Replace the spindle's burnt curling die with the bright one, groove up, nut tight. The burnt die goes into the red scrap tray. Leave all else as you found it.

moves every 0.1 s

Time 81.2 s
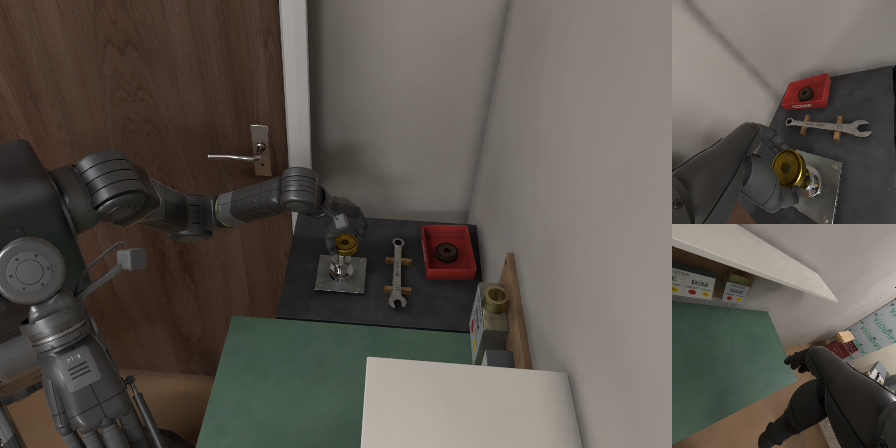C543 R436669345500600500557500418096t515488623i521606624m504606625r487607622l472604602e353626325 L504736494501600500424500435050t515486624i523421625m507421625r490458556l478458552e420726501

hold
hold
hold
hold
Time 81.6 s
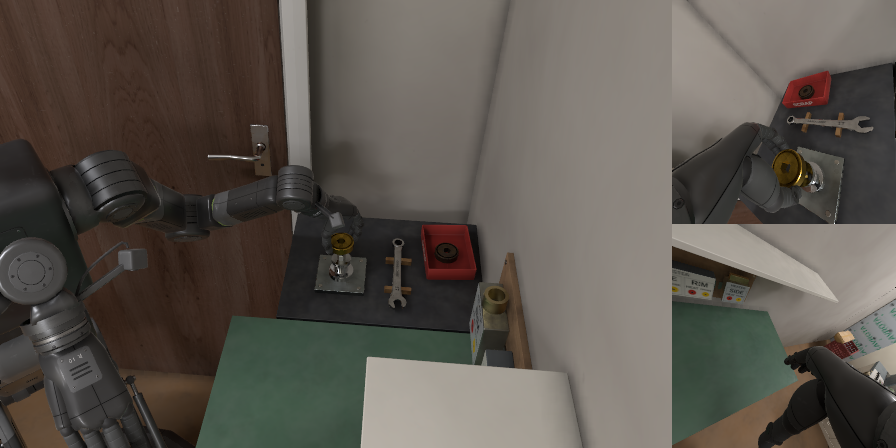C543 R436670345500600500557500418096t515488623i521606624m504606625r487607622l472604602e353626325 L503736494500600500424500435050t515486624i523421625m507421625r490458556l478458552e419726501

hold
hold
hold
L500498498
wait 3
L499501499
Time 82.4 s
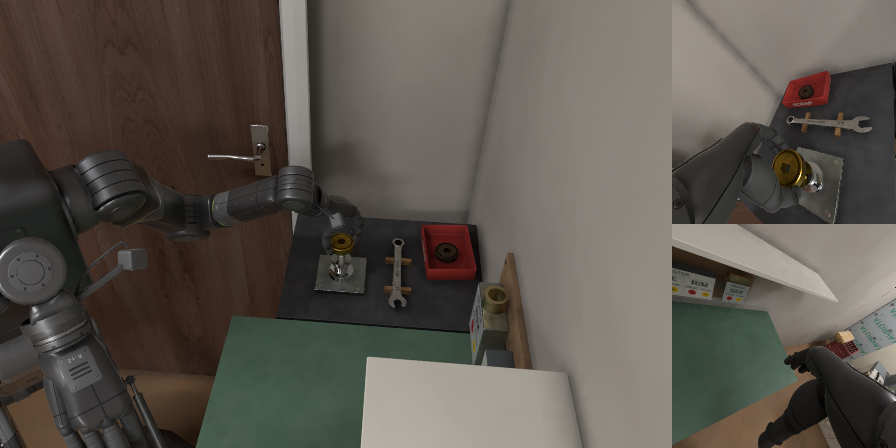C543 R436670345500600500557500418096t515488623i521606624m504606625r487607622l472604602e353626325 L503736494500600500424500435050t515486624i523421625m507421625r490458556l478458552e419726501

L500505499500499500500
L500509499
L500509499
L499509499
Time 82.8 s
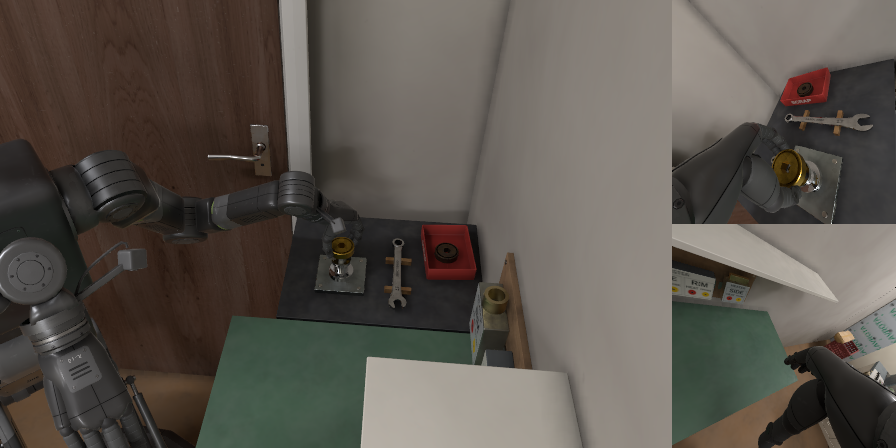C543 R436670345500600500557500418096t515488623i521606624m504606625r487607622l472604602e353626325 L503740494500600500425500434050t515486624i523421625m507421625r490458556l478458552e418727500

L499508499
L499507499
L499507499
L499506499
